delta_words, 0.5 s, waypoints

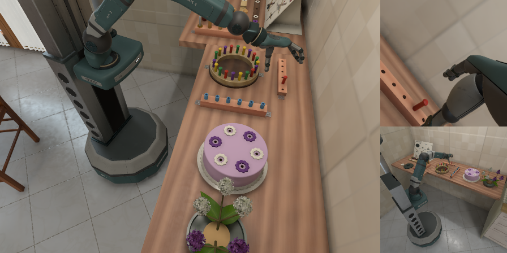R 348 563 711, 40 89 -22, 91 -42 -5, 96, tips 15 -13 123, 20 102 125, 4 106 125. Base. Camera 1537, 0 80 60, 100 0 0

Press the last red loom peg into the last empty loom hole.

R close 28t500522501i501488500m500483500
